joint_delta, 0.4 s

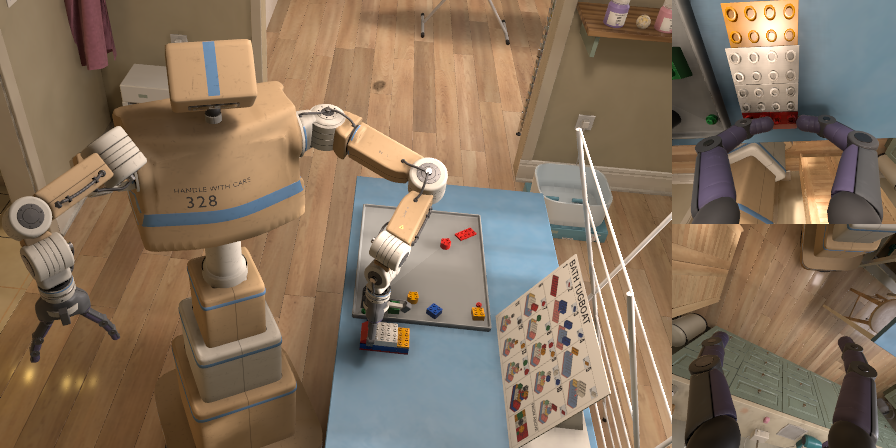R joints 133 -12 115 86 78 42 111, 407 -394 367, 0 0 -100, 0 100 0, 126, tips 0 -74 146, 0 74 147. L joints 82 40 -110 99 -65 -8 -61, 357 284 48, -2 -4 -100, 88 -48 0, 24, tips 0 21 130, 0 -19 131. Torso joints 606. Base. Camera 1354 -312 1431, -68 33 -66, 40 92 5

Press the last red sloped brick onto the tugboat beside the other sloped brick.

R500500500501500500500500i500500500 L508503504510492503507503t500500500i500497500
